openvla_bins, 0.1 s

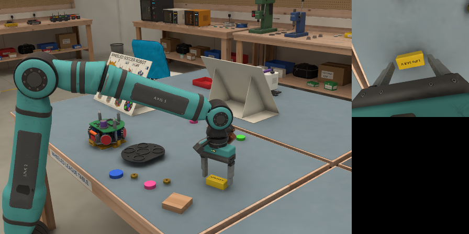R 139 202 1292, 3 94 34, -79 -19 59, 88. Base. Camera 670, -4 -94 -34

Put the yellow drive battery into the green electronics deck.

128 128 128 128 128 128 203 128 128 128
